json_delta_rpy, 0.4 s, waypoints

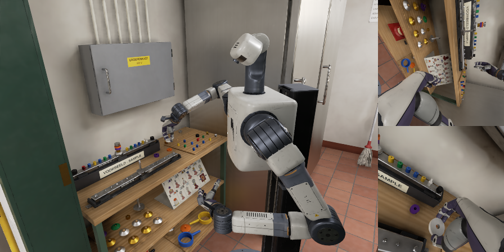R 414 -477 116, 0 -1 -100, 63 -78 1, 34, tips 15 19 124, 23 69 125, 6 68 125, -10 43 57, -22 42 52. L 215 -46 53, -29 -92 26, -64 38 66, 96, tips 15 12 123, 21 -106 124, 4 -106 125, -13 -107 122, -28 -104 102. Base. Camera 313 818 662, -2 -94 -34, -100 4 -4

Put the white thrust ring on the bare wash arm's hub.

{"right": {"position": {"x": 81.6, "y": 130.8, "z": 9.5}, "rotation": {"roll": 0.2, "pitch": 0.3, "yaw": -1.0}, "grip": 0.20, "thumb": {"thumb_x": 0.6, "thumb_y": 7.8, "thumb_z": -1.0}, "index": {"index_x": -0.4, "index_y": -2.6, "index_z": -0.5}, "middle": {"middle_x": 0.0, "middle_y": -3.9, "middle_z": -1.1}, "ring": {"ring_x": -0.2, "ring_y": 0.3, "ring_z": -0.1}, "little": {"little_x": 0.6, "little_y": -0.8, "little_z": 0.8}}, "left": {"position": {"x": 0.1, "y": 0.2, "z": 0.2}}, "base": {"forward": -0.1, "left": 0.0, "turn_left": 0.0}}
